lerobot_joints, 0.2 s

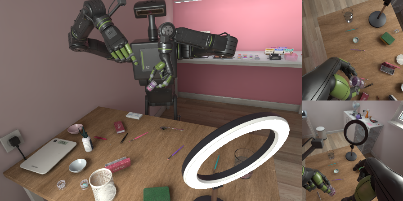R joints 117 29 -83 73 115 -79 37, 510 -43 460, -32 35 -88, 90 41 -16, 54, tips 15 -1 124, 16 94 125, 6 44 74, -10 40 66, -21 39 60. L joints 102 30 -74 104 -83 99 -15, 448 32 333, 12 -69 -71, -13 -72 68, 22, tips 15 -28 124, 24 -65 125, 6 -65 125, -10 -43 56, -22 -42 51. Torso joints 373. Base. Camera 1202 111 621, -89 -12 -45, -10 99 -8
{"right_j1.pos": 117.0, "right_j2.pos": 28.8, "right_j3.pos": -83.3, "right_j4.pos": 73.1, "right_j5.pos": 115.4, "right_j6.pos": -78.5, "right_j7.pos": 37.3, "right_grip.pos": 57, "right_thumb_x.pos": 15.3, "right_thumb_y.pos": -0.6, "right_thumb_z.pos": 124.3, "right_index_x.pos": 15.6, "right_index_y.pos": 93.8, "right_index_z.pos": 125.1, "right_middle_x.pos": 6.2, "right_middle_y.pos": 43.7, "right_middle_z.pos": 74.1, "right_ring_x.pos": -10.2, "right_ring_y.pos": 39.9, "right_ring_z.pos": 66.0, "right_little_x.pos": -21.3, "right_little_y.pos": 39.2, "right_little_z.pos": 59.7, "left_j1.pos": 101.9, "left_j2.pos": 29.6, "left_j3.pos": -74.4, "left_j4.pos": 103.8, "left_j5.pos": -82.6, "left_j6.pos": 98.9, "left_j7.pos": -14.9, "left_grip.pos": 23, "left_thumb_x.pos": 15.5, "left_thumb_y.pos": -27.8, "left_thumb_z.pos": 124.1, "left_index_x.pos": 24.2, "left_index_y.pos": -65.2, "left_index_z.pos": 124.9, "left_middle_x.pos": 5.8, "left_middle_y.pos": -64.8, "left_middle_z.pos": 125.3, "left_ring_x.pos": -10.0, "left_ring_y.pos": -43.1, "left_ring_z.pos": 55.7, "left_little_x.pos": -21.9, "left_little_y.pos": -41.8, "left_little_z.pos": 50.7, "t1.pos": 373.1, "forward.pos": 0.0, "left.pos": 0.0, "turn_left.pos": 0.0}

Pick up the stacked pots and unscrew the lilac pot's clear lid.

{"right_j1.pos": 113.6, "right_j2.pos": 27.7, "right_j3.pos": -84.8, "right_j4.pos": 74.9, "right_j5.pos": 117.5, "right_j6.pos": -78.4, "right_j7.pos": 36.5, "right_grip.pos": 39, "right_thumb_x.pos": 15.3, "right_thumb_y.pos": 12.4, "right_thumb_z.pos": 124.3, "right_index_x.pos": 15.6, "right_index_y.pos": 79.8, "right_index_z.pos": 125.1, "right_middle_x.pos": 6.6, "right_middle_y.pos": 43.5, "right_middle_z.pos": 73.8, "right_ring_x.pos": -10.3, "right_ring_y.pos": 39.9, "right_ring_z.pos": 65.6, "right_little_x.pos": -21.5, "right_little_y.pos": 38.8, "right_little_z.pos": 59.8, "left_j1.pos": 102.0, "left_j2.pos": 29.5, "left_j3.pos": -74.3, "left_j4.pos": 103.8, "left_j5.pos": -82.6, "left_j6.pos": 99.0, "left_j7.pos": -14.8, "left_grip.pos": 8, "left_thumb_x.pos": 18.2, "left_thumb_y.pos": -51.9, "left_thumb_z.pos": 116.0, "left_index_x.pos": 22.1, "left_index_y.pos": -52.3, "left_index_z.pos": 121.0, "left_middle_x.pos": 5.9, "left_middle_y.pos": -53.0, "left_middle_z.pos": 120.4, "left_ring_x.pos": -10.1, "left_ring_y.pos": -43.4, "left_ring_z.pos": 55.6, "left_little_x.pos": -21.2, "left_little_y.pos": -41.0, "left_little_z.pos": 51.4, "t1.pos": 372.9, "forward.pos": 0.1, "left.pos": 0.0, "turn_left.pos": 0.0}
